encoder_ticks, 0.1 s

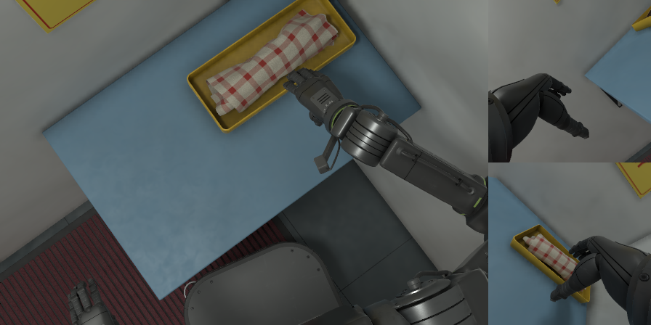R joints -3 50 -17 128 27 -58 28, 447 -234 151, 17 3 -99, 95 26 17, 76, tips 12 -5 105, 17 84 105, 3 84 105, -10 84 102, -23 83 88. L joints -36 65 -43 136 -62 -67 104, 267 252 91, 45 8 -89, -89 -8 -46, 74, tips 13 5 105, 17 -80 107, 3 -83 105, -11 -83 102, -23 -82 89. Torso joints 871. Base. Camera 257 -40 1296, 12 -4 -99, -40 -92 -1
2019,2621,1857,3499,2352,1389,2363,76,12,-5,105,17,84,105,3,84,105,-10,84,102,-23,83,88,1643,2784,1559,3594,1344,1281,3229,74,13,5,105,17,-80,107,3,-83,105,-11,-83,102,-23,-82,89,871,0,0,2048

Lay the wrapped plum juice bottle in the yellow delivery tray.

2002,2629,1870,3511,2356,1395,2371,77,12,-6,105,17,84,106,4,84,106,-10,84,102,-23,84,88,1643,2783,1559,3594,1344,1280,3228,74,13,5,104,17,-83,106,4,-83,105,-11,-83,103,-24,-82,89,871,0,0,2048
